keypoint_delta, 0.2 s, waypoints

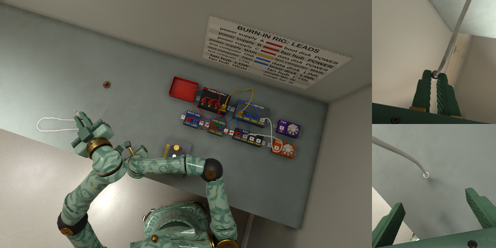R -239 1173 77, -27 91 31, 77 1 64, 90. L -325 749 161, -59 34 73, -75 9 -65, 10. Base. Camera 1272, 1 98 19, 100 -1 0

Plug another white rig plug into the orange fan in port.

L500500500508499507492501493 B500500500
